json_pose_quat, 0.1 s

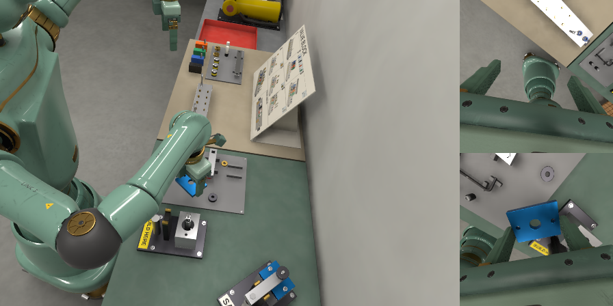R 499 -208 977, 1 0 -100, 60 -80 1, 71. L 466 239 1146, 0 0 -100, 17 -98 0, 110. Base. Camera 447 -652 1653, 20 61 -76, 98 -16 13
{"right": {"position": [0.499, -0.208, 0.977], "rotation": [0.002, 0.949, 0.314, 0.007], "gripper": 0.071}, "left": {"position": [0.466, 0.239, 1.146], "rotation": [0.002, 0.996, 0.087, -0.001], "gripper": 0.110}, "base": [0.000, 0.000, 0.000]}

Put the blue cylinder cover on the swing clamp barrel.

{"right": {"position": [0.495, -0.234, 1.021], "rotation": [0.003, 0.989, 0.149, 0.006], "gripper": 0.061}, "base": [0.000, 0.000, 0.001]}
